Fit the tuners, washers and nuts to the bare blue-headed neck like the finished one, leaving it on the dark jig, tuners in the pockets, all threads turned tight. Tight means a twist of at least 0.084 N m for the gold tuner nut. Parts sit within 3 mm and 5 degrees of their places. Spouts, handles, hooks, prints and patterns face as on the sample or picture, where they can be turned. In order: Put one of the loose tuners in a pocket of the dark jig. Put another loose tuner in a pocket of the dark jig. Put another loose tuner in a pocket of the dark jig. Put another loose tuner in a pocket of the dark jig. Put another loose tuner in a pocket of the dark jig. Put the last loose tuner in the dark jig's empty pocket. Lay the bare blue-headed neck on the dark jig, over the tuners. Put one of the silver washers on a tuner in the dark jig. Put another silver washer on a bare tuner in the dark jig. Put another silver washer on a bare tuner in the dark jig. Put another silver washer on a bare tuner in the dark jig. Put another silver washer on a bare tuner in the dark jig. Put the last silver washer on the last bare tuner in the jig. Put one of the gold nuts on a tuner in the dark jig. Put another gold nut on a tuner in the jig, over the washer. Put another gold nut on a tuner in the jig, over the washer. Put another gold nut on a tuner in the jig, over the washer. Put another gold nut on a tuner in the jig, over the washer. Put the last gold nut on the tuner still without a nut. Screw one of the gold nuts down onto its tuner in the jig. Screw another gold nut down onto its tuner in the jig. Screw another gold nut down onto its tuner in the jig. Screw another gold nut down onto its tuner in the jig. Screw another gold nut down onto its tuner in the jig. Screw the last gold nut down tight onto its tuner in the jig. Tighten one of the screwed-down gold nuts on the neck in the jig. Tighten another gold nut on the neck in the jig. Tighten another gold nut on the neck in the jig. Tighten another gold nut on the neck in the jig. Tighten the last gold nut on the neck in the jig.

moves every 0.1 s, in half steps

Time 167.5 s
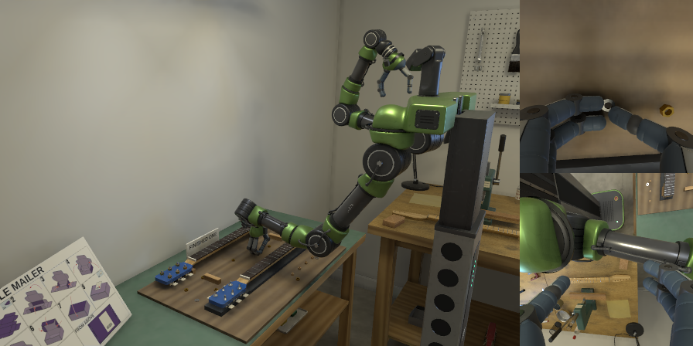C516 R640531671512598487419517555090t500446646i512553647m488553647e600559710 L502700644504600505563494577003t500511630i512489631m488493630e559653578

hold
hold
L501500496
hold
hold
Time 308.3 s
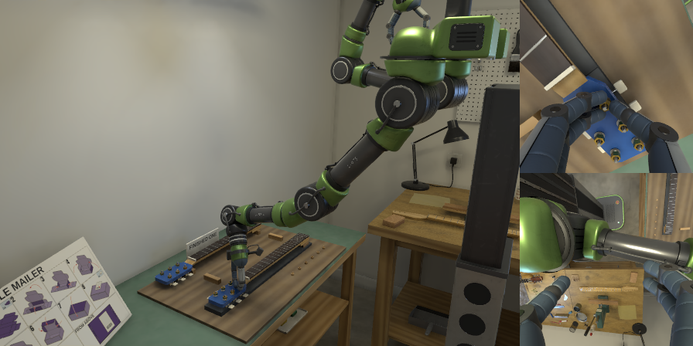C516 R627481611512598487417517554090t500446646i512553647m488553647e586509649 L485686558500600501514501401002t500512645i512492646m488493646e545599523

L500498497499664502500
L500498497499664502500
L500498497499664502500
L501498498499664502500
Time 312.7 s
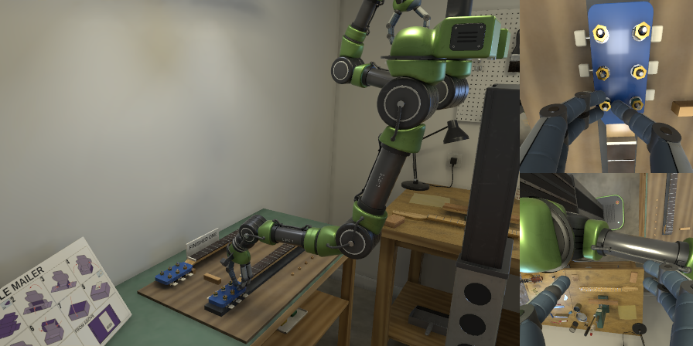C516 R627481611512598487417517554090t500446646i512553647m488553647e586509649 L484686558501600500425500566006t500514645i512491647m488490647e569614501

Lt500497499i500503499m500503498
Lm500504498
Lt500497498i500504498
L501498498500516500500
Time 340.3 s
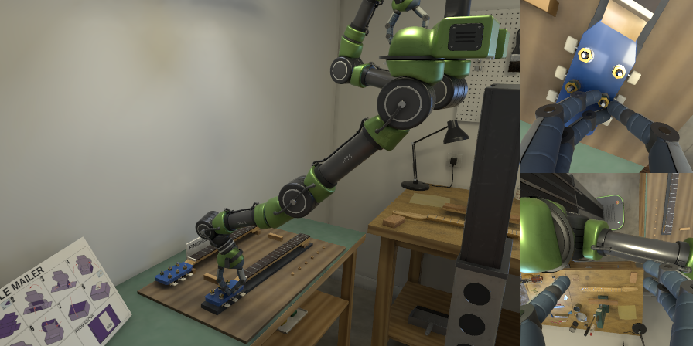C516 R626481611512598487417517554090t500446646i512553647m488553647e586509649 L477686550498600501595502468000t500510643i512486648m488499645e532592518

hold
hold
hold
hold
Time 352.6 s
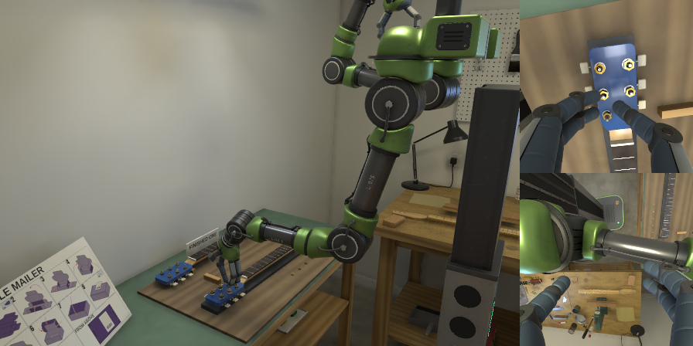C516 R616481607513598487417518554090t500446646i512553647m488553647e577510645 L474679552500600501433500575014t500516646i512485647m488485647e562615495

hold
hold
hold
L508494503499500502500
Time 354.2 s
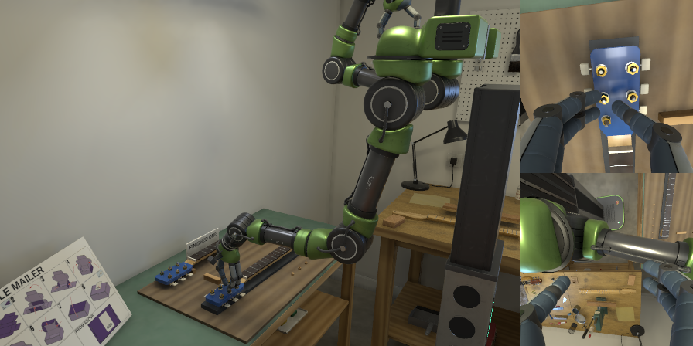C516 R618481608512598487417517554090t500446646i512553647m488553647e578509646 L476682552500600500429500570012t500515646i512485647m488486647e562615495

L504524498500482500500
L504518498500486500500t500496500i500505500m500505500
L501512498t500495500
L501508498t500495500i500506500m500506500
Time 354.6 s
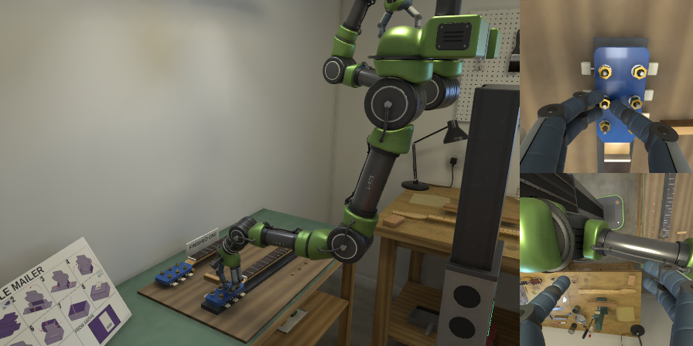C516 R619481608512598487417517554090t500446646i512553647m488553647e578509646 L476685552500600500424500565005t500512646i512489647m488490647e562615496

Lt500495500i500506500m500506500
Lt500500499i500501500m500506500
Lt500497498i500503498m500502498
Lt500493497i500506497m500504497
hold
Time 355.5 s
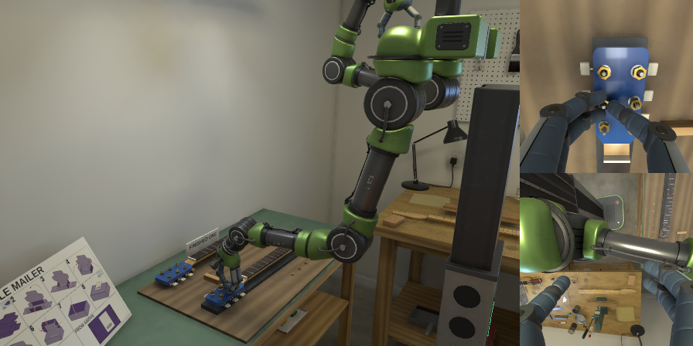C516 R618481608512598487417517554090t500446646i512553647m488553647e578509646 L476685552500600500425500566000t500509645i512491646m488493646e562615496

L502502497500554500500m500502500
L504502498500574500500
L504502498500596500500t500495498m500501500
L504502498500614500500
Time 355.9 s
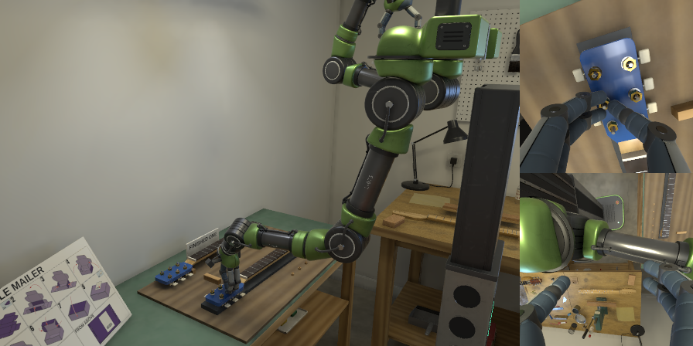C516 R619481608512598487417517554090t500446646i512553647m488553647e578509646 L476685552500600500451500587000t500510645i512492646m488493646e560614496

L504502498501634498500
L504502498501648498500
L502502497504658498500
L502502497504662498500
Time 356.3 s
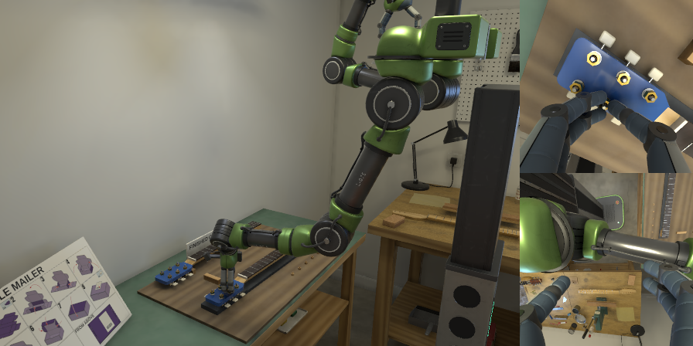C516 R619481608512598487417517554090t500446646i512553647m488553647e578509646 L477686552499600499524501597000t500510645i512492646m488493646e549611499

L502502497502664497500
L502500497501664498500
L501500496500664497500
L501500496500664497500
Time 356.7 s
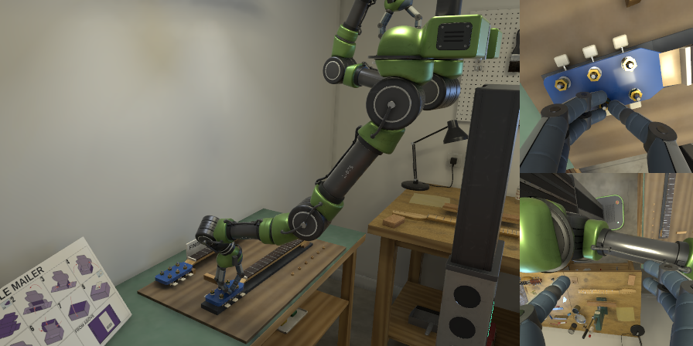C516 R619481608512598487417517554090t500446646i512553647m488553647e578509646 L477686552499600500590501544001t500511645i512492646m488493646e535603507

L501500496498664496500
L504500495498664496500
L502500494498664499500
L501500496498664499500
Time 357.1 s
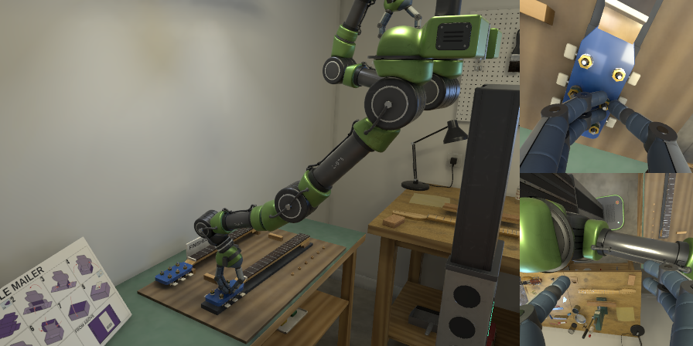C516 R618481608512598487417517554090t500446646i512553647m488553647e578509646 L477686551500600501591501459001t500511645i512492646m488493646e528595517

L501500496498666499500t500493498
L500500497497666500500
L500500497497666500500
L500500497497664500500
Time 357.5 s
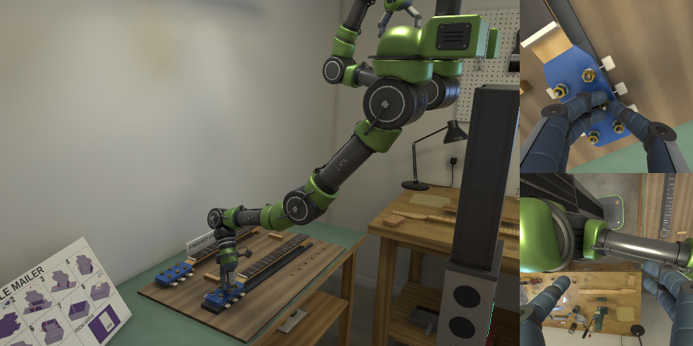C516 R619481607512598487417517554090t500446646i512553647m488553647e578509646 L476686551500600501526501403001t500511646i512492646m488493646e536599518

L501500498497664500500
L500500500498664503500
L500500500498666503500
L500500500498666503500
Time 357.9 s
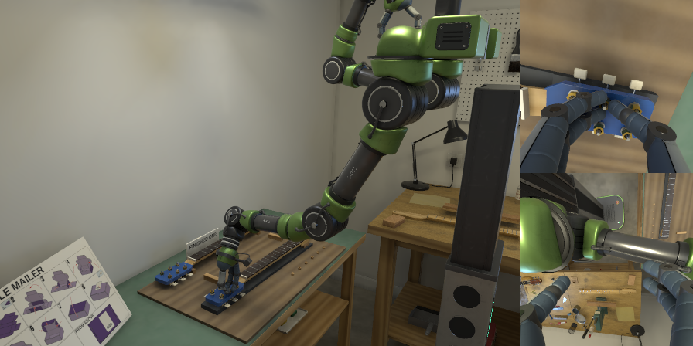C516 R618481607512598487417517554090t500446646i512553647m488553647e578509646 L476686551501600501442501418001t500511646i512492646m488493646e550608511

L502500501500666503500
L503500500500662503500
L503500500502652504500
L503500500502642504500
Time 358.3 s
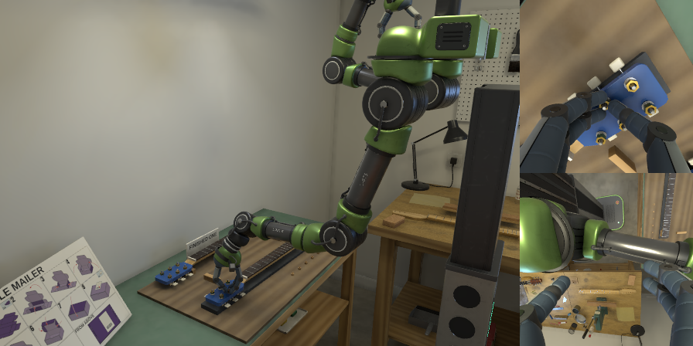C516 R618481608512598487417517554090t500446646i512553647m488553647e578509646 L476686552502600500400502492001t500511646i512492646m488493646e560614501

L500500500501616506500
L500500500501576506500
L500500500502538504500
Lt500493496i500504498
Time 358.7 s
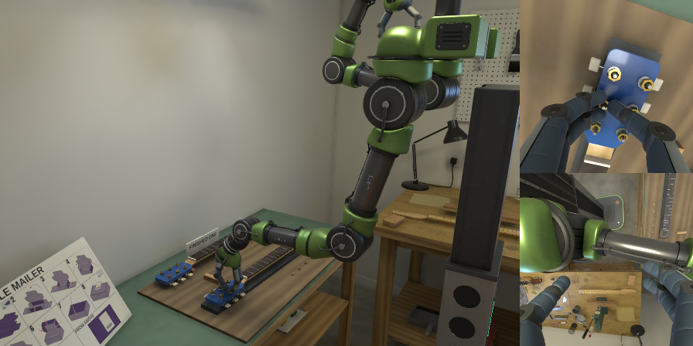C516 R618481607512598487417517554090t500446646i512553647m488553647e578509646 L476686552499600499409500541000t500510645i512492647m488493646e563615497

hold
hold
Lt500496499
L502502497500498500500t500499500i500502499m500501500
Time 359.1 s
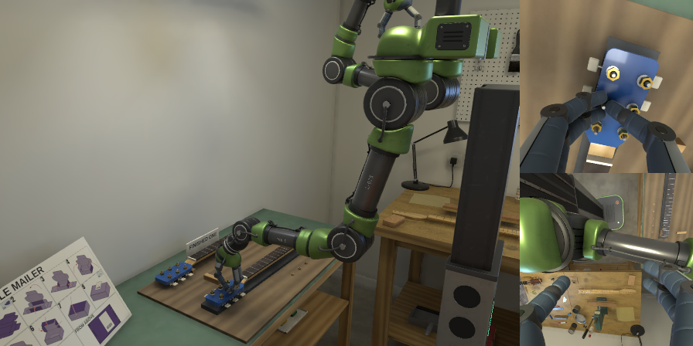C516 R618481608512598487417517554090t500446646i512553647m488553647e578509646 L476686552499600500410499543000t500507644i512492646m488492646e563615496

L502502497500494500500t500501501i500500501m500501500
L502500497500486500500t500502500i500498500m500499500
L502498497500472500500t500503500i500497500m500497500
L502496497500448500500t500504500i500495500m500495500
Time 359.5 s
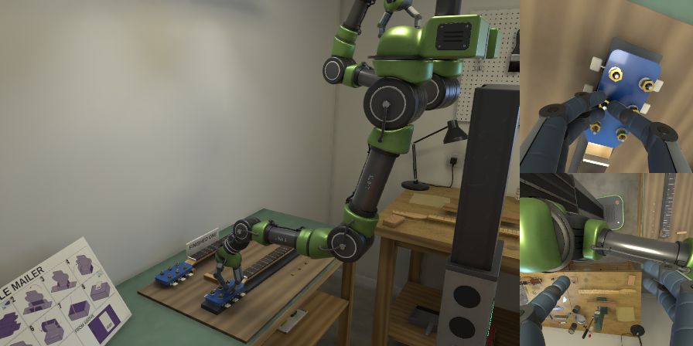C516 R618481608512598487417517554090t500446646i512553647m488553647e578509646 L476686552499600500406499535003t500510644i512490646m488491646e563615497

L502494497500414500500m500496500
L500492497500386500500t500503500
L500494497500362500500
L497494498499348502500
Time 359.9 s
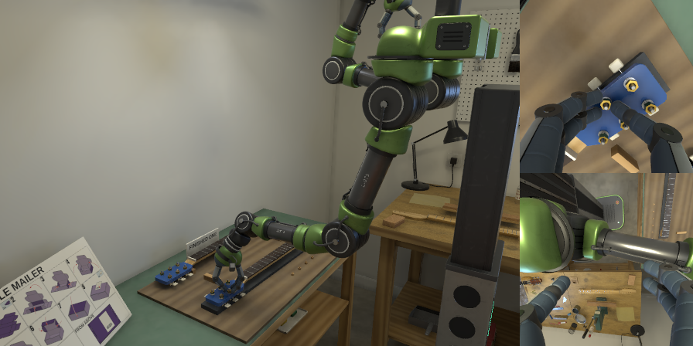C516 R618481607512598487417517554090t500446646i512553647m488553647e578509646 L476685551501600500403501476009t500514644i512487646m488488646e560614501

L498496499499338502500i500499500m500499500
L500496497498336503500t500500501m500498500
L500496497498334503500t500501501
L502496497497334500500
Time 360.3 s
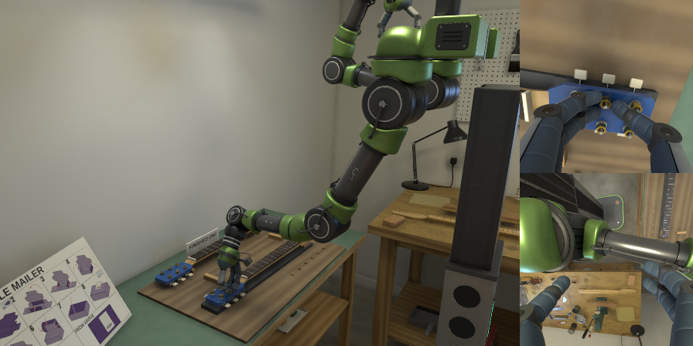C516 R618481608512598487417517554090t500446646i512553647m488553647e578509646 L476685551500600501458500409011t500514645i512486646m488486646e550608511

L502496497498334499500
L504496495498334499500
L505494496500334497500
L505494496500334497500
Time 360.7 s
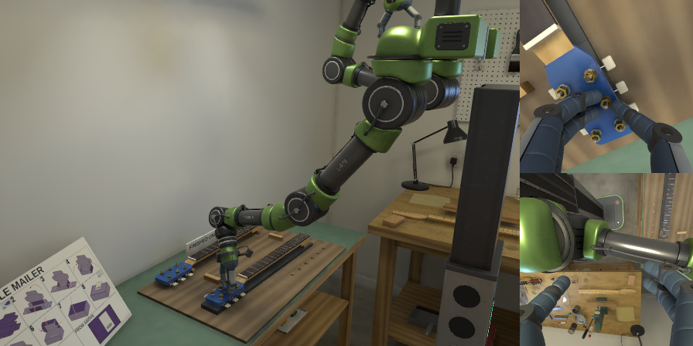C516 R618481608512598487417517554090t500446646i512553647m488553647e578509646 L476685552499600500544501410011t500515645i512486646m488486646e536599519

L504494498500334497500
L504496498500334497500
L504496498500334497500
L504498498501334498500
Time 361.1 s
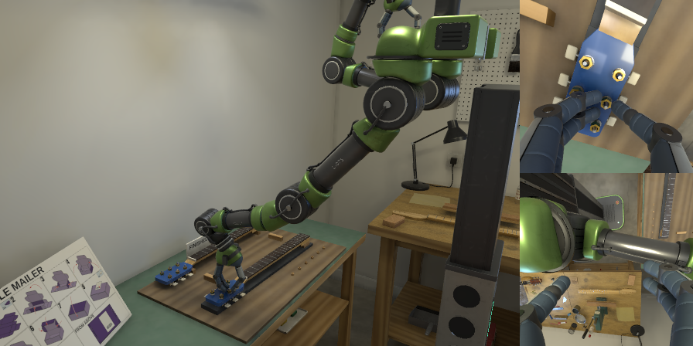C516 R618481608512598487417517554090t500446646i512553647m488553647e578509646 L477685552499600499598500479011t500515645i512486646m488486646e529596516

L503498500501334498500
L503498500501334498500
L503496500503334500500
L503496500503334500500
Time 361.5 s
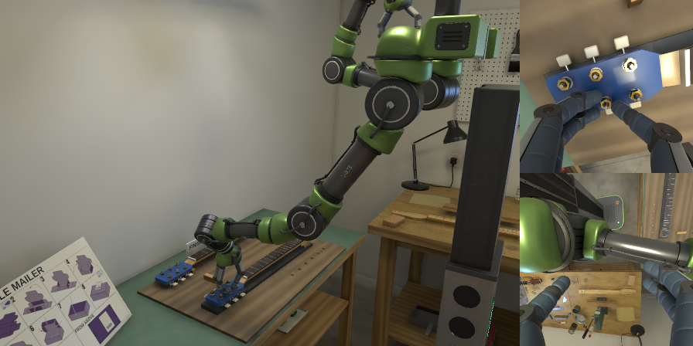C516 R618481607512598487417517554090t500446646i512553647m488553647e578509646 L476685552500600499578501563011t500515645i512486646m488486646e536604506

L503498500503334500500
L500498500503334500500
L500500500502332501500
L500500500503334502500
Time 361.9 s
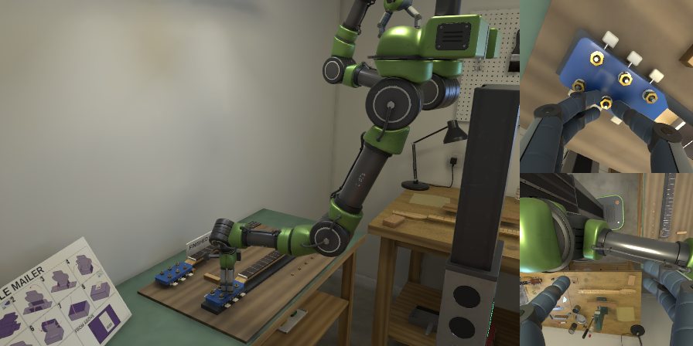C516 R618481607512598487417517554090t500446646i512553647m488553647e578509646 L476685552501600499498501600011t500515645i512486646m488486646e551612499

L500502500502346504500
L500504500502360504500
L497502500502386504500
L499502502504424505500
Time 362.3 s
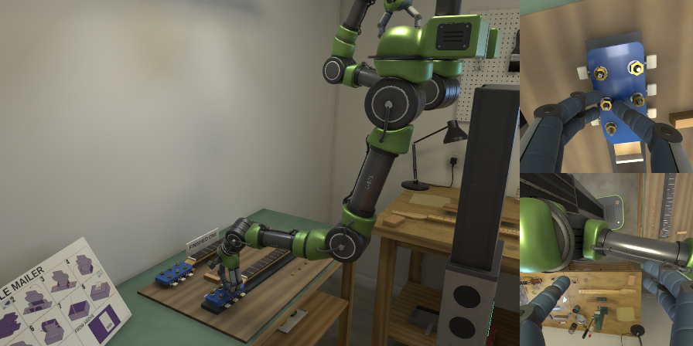C516 R619481608512598487417517554090t500446646i512553647m488553647e578509646 L476686552501600500432501573012t500515645i512486646m488486646e561615496

hold
L500500500
hold
hold
hold
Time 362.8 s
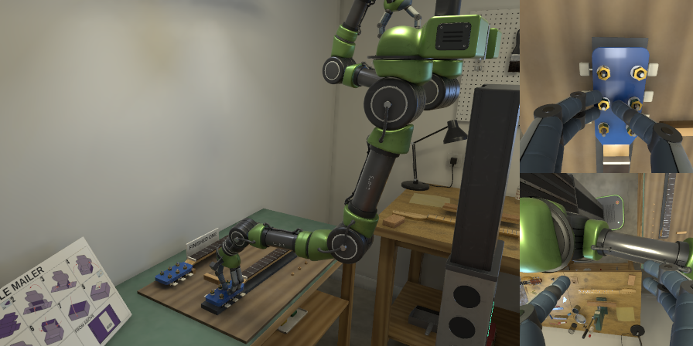C516 R618481608512598487417517554090t500446646i512553647m488553647e578509646 L476686552499600501424499565012t500515645i512486646m488486646e563615496

hold
hold
L501500498498500499500
L501500496
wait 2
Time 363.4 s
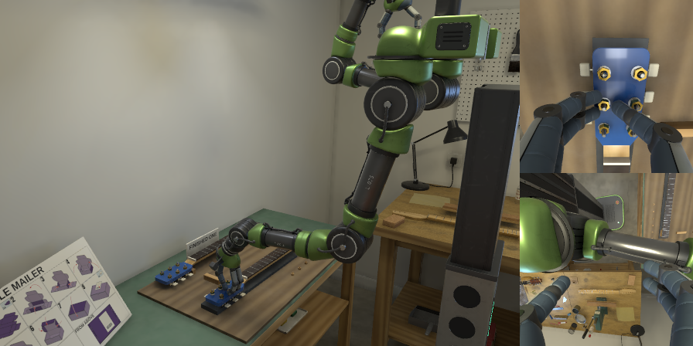C516 R618481608512598487417517554090t500446646i512553647m488553647e578509646 L476686552500600500424500565012t500515645i512486646m488486646e562615496

L501500498
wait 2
Lt500498500i500502500m500502500
Lt500496500i500505500m500505500
L501498498
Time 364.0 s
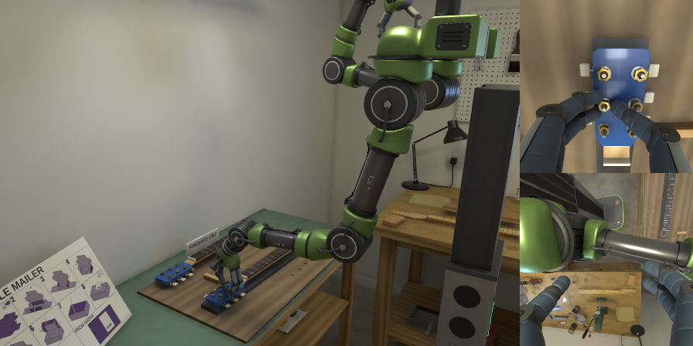C516 R618481608512598487417517554090t500446646i512553647m488553647e578509646 L476686552500600500424500565007t500513645i512489647m488488647e562615496

Lt500496500i500505500m500499500
Lt500501500i500505500m500499499
Lt500499500i500501500m500503499
Lt500496498i500502498m500507498
Lm500506499
hold
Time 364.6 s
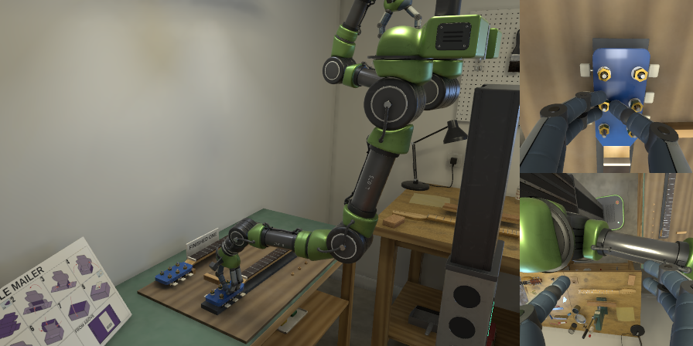C516 R618481608512598487417517554090t500446646i512553647m488553647e578509646 L476686552500600500424500565004t500511645i512492646m488488647e562615496

hold
Lt500496499
Lm500505498
L501498498502516501500
L503498500500538500500t500496498
L504498498500570500500i500502500
L504500498500600500500
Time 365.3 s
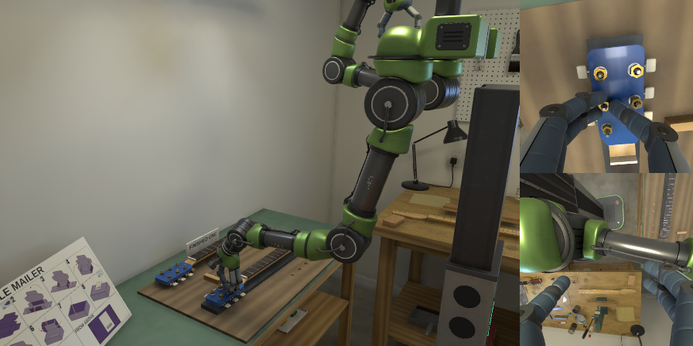C516 R618481608512598487417517554090t500446646i512553647m488553647e578509646 L476686552500600500435500576004t500511645i512492646m488489647e561615496

L504500498500626500500
L503500500503646500500t500494498
L503500500503658500500m500504499
L504500498503664500500
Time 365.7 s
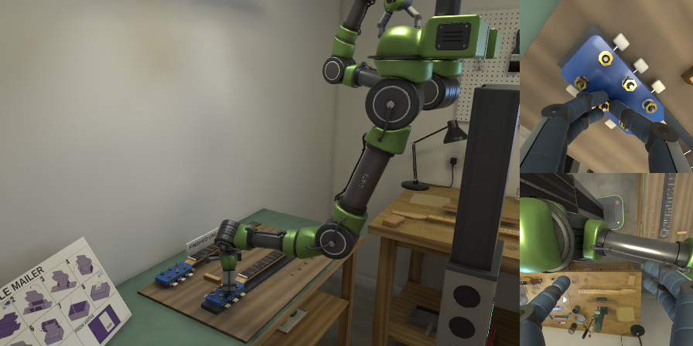C516 R618481608512598487417517554090t500446646i512553647m488553647e578509646 L476686552500600499502501600002t500511645i512493646m488491646e553612498

L504498498501666498500
L504498495501666498500i500502499
L504498495500666497500
L502498494500666497500
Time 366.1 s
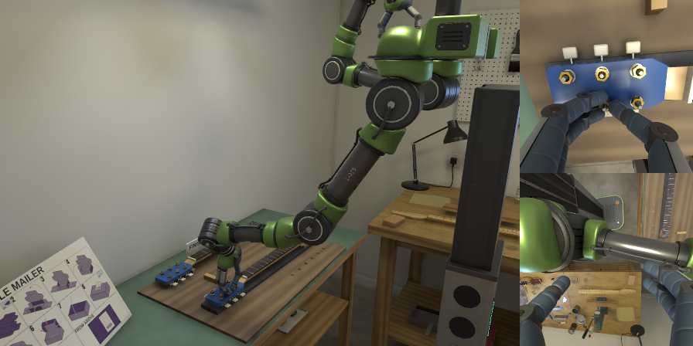C516 R619481608512598487417517554090t500446646i512553647m488553647e578509646 L476686552498600500579501561001t500511645i512493646m488492646e538605505

L502498494498666496500
L502498494498666496500
L502498494497666498500
L500498493497668498500
